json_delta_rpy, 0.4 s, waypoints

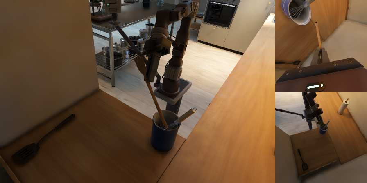R 479 66 375, 70 29 -65, 18 81 55, 10. Camera 931 341 730, -64 -46 -62, -61 79 5

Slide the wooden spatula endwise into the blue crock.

{"arm": {"position": {"x": -25.4, "y": 39.4, "z": 19.1}, "rotation": {"roll": -15.9, "pitch": -4.8, "yaw": 19.3}, "grip": 0.00}}
